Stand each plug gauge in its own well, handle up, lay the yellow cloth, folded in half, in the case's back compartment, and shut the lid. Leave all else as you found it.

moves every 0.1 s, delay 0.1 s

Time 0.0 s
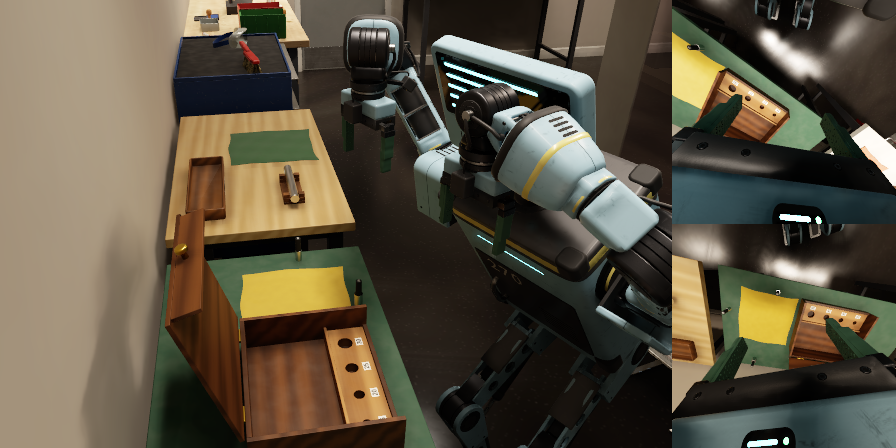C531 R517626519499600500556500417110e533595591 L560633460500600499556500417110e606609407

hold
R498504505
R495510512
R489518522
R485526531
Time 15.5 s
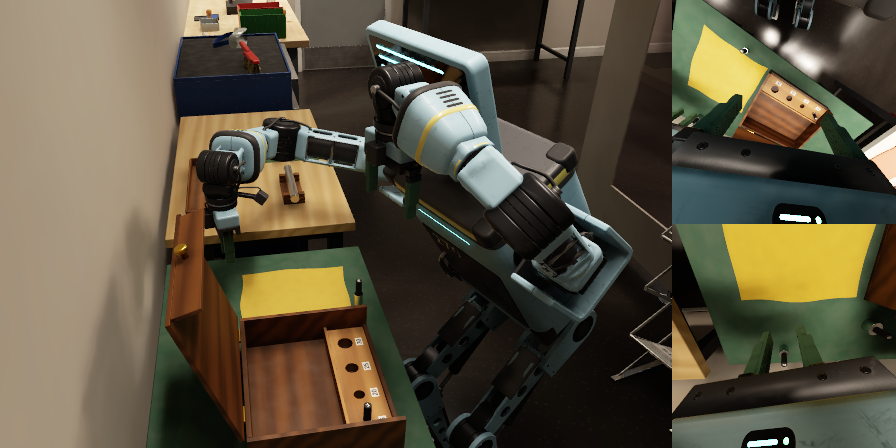C531 R442690530500600500535500406034e468649602 L529633489500600499550500414110e571608433

R472509495
R465511493
R462512493
R464511493
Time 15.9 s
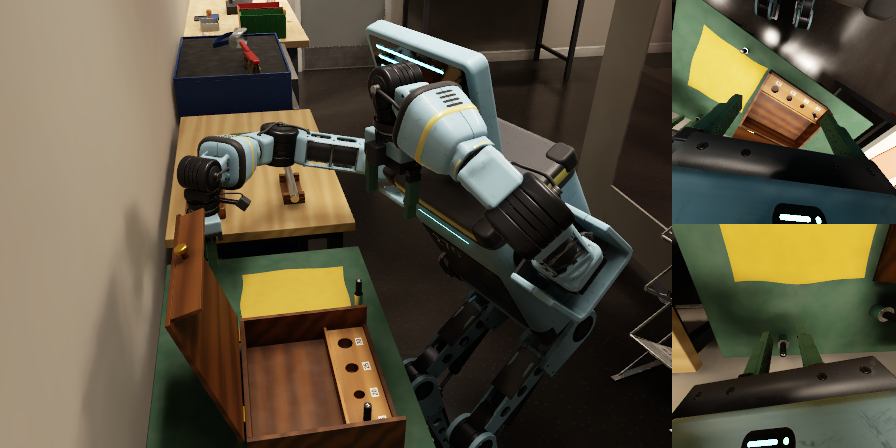C531 R431693528501600500535500406034e467651595 L529633489500600499550499414110e571608433

R472509495
R481506496
R490503498
hold
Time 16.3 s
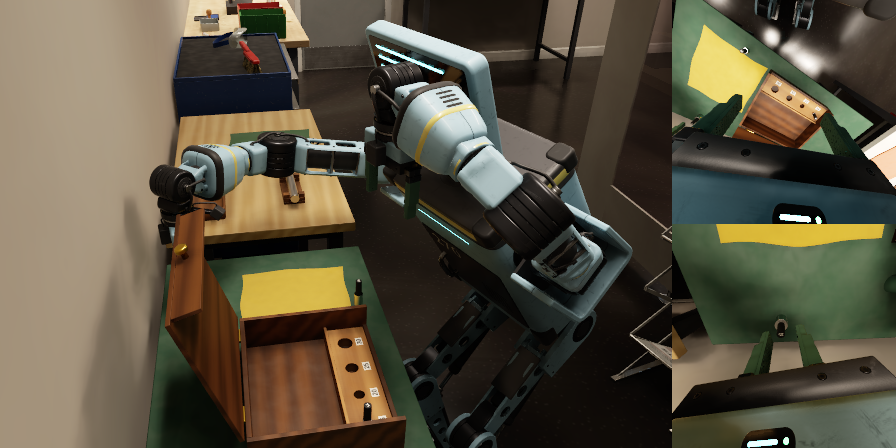C531 R418697526501600500535500406034e467652585 L529633489500600499550499414110e571608433

hold
hold
hold
R495505502 L505505491
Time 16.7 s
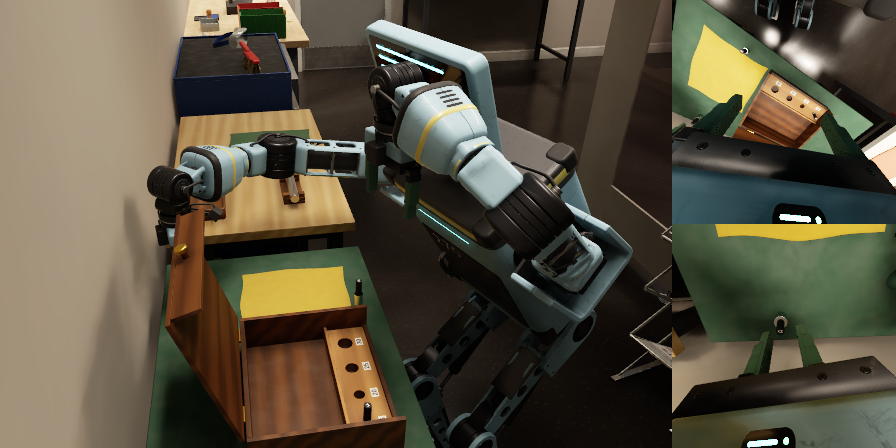C531 R418698526500600500535500406034e467652584 L529633489500600499550499414110e571608433

R491512504 L511512481
R494520503 L517519470
R498524501 L521524461
R499522500 L525527456e534525462
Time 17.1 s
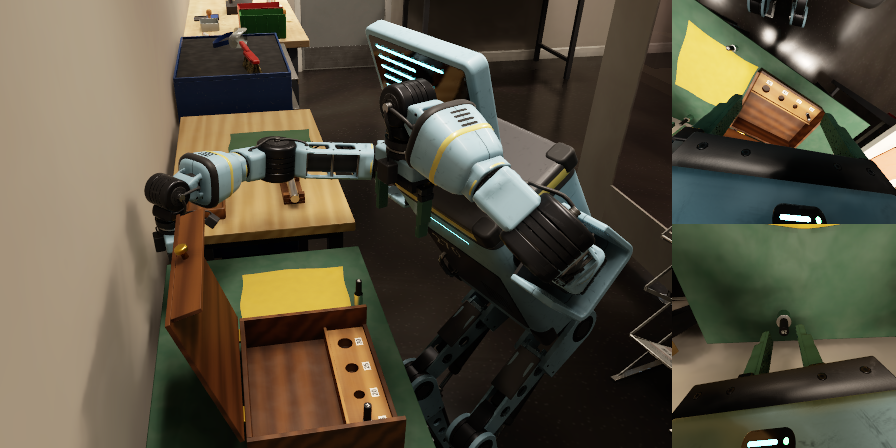C531 R415704527500600500535500406034e467655584 L534639479500600499550500414110e576612425

R500517500500500500466 L527528454e540527464
R500509500 L527529453e542530467
R500503500 L527529452e544533471
L527529452e547533476
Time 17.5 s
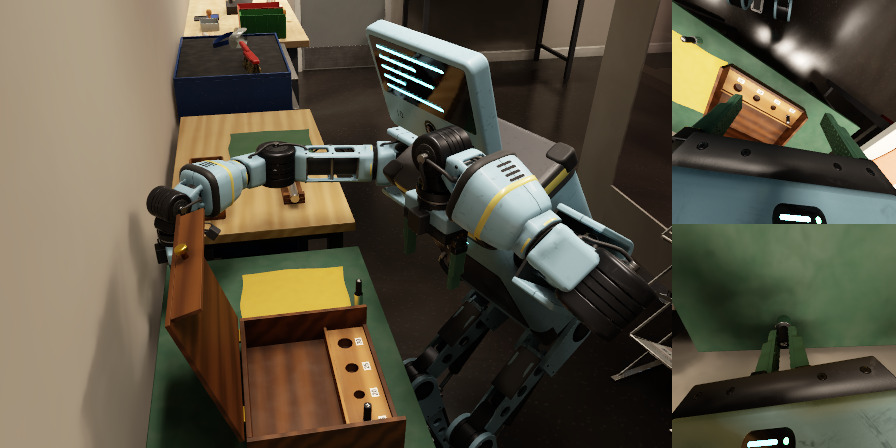C531 R415710527500600500535500406013e467658584 L546652459499600500550500413110e593625409

L527529453e547533482
L525527456e547531487
L522524461
L517519470
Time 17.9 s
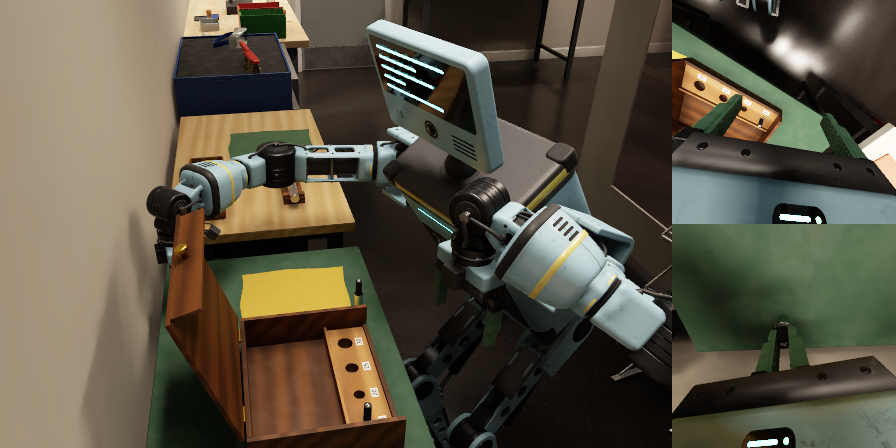C531 R415710527500600500535500406013e467658584 L558665439500600500550500413110e614639401

L512513480
L506506490
hold
hold
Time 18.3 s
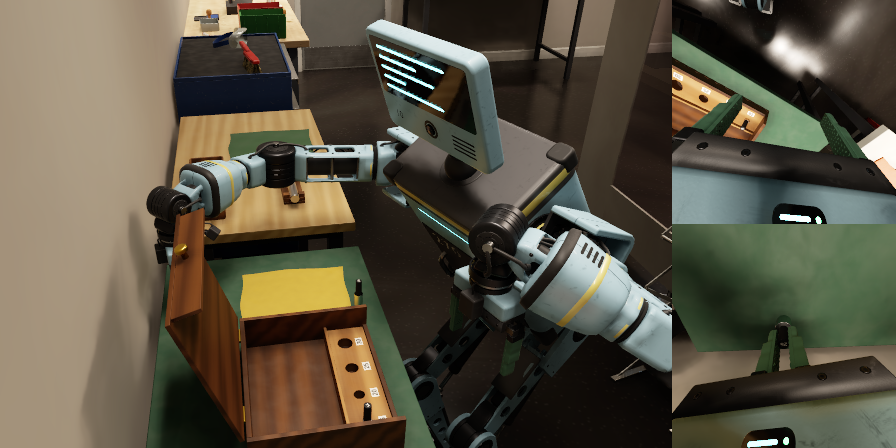C531 R415710527500600500535500406013e467658584 L562670432500600500550500413110e624646400

R500500500
R500498500
R500488500
R500475500
R501459500
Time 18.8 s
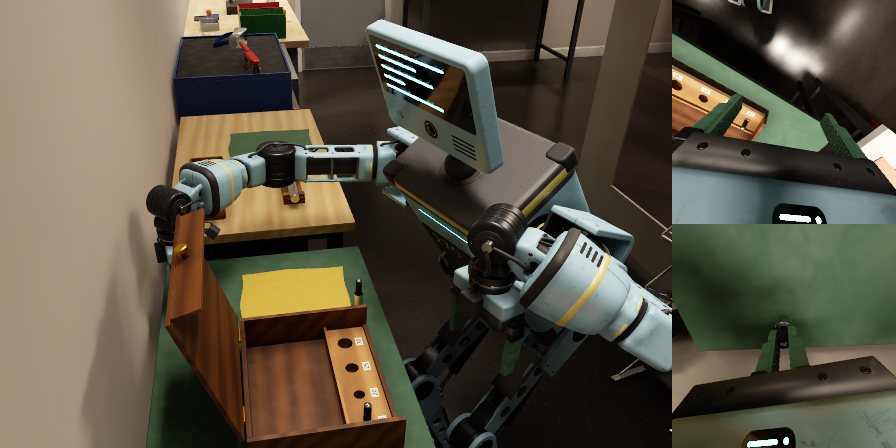C531 R415708527500600500535500406013e467657584 L562669432500600500550500413110e624646400

R505449498
R518453490
R534466481
R547482475e502489506
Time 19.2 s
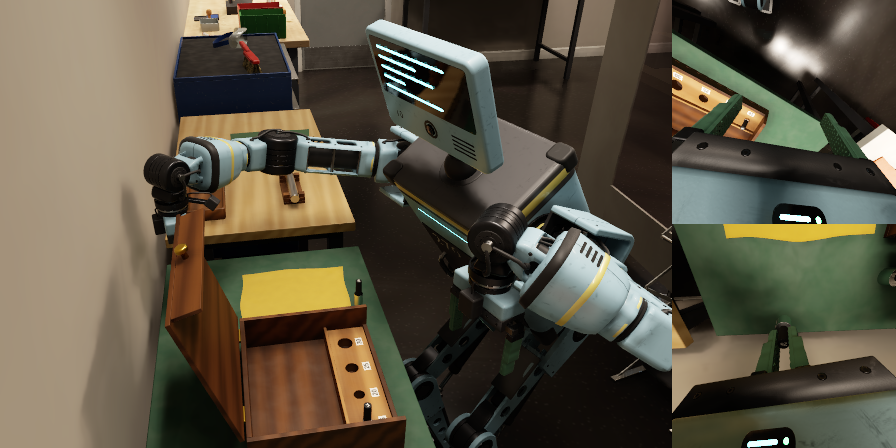C531 R418689525500600500535500406013e468649583 L562669432500600500550500413110e624646400

R554494472
R556500470
R557501468
R557501468
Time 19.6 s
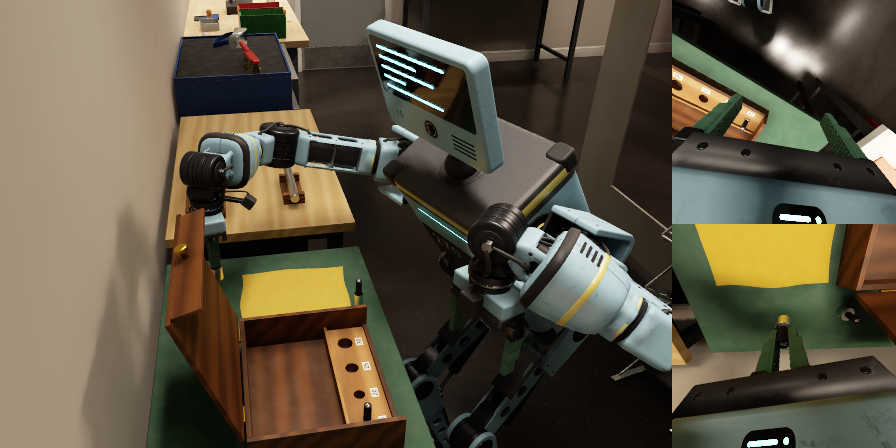C531 R440684513499600500535500406013e468646584 L562669432500600500550500413110e624646400

R556501467
R555501466
R554500465e508492467
R553500463
